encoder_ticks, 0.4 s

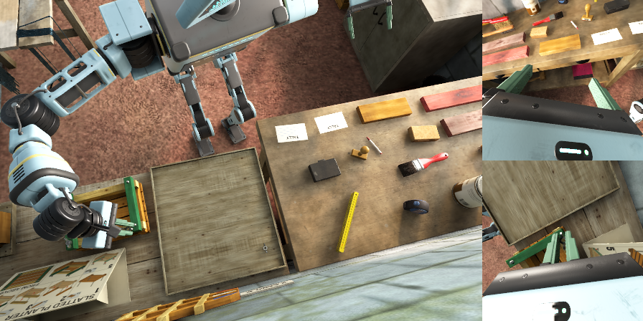R joints 121 75 -78 85 -74 86 -52, 532 -475 148, 17 34 -93, 89 -46 0, 12. L joints -6 29 91 137 98 -88 133, 254 520 183, 81 -11 -58, -39 -84 -39, 110. Torso joints 313. Base. Camera 730 -250 964, -28 17 -94, 44 90 3
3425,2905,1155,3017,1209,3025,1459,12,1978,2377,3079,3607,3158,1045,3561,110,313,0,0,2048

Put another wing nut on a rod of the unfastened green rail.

3412,2943,1160,3054,1218,3023,1440,0,1978,2377,3079,3607,3158,1045,3561,110,313,0,0,2048
